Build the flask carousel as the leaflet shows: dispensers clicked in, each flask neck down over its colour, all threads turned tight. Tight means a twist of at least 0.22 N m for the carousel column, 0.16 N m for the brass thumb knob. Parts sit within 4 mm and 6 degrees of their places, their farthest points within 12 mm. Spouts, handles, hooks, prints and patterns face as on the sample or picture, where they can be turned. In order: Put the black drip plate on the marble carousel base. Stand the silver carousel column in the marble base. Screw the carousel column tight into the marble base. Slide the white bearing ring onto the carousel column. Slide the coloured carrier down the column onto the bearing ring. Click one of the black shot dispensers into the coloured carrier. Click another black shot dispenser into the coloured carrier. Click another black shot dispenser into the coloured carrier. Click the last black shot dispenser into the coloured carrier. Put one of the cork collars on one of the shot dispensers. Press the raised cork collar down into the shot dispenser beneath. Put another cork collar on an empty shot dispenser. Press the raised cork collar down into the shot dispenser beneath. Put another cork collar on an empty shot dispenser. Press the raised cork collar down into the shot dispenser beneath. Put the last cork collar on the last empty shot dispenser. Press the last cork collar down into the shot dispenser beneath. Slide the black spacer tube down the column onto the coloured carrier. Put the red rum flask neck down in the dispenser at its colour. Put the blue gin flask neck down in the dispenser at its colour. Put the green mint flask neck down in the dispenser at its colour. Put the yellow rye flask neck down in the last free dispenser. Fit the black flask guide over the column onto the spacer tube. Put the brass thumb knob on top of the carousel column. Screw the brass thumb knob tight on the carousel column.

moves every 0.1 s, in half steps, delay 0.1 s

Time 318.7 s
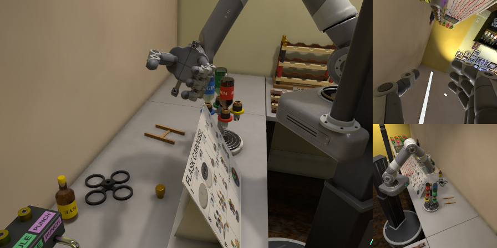C528 R491556410471490405586542470073t500450676i530548678m500547678r470547678e566482488

R452554491531520550500
R453556493533518551500
R454558496533516551500
R453558498536514550500
R454558500536514550500
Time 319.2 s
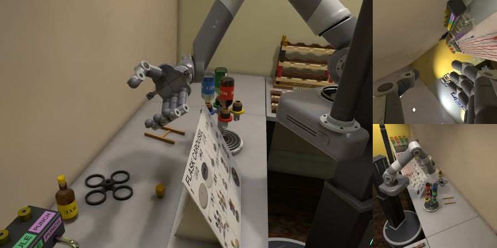C528 R477572408459501409550584479073t500450676i530548678m500547678r470547678e558489490

R458560502538512548500
R457562504538510548500
R459562505541510547500
R458562506542508546500
R460560507542506546500
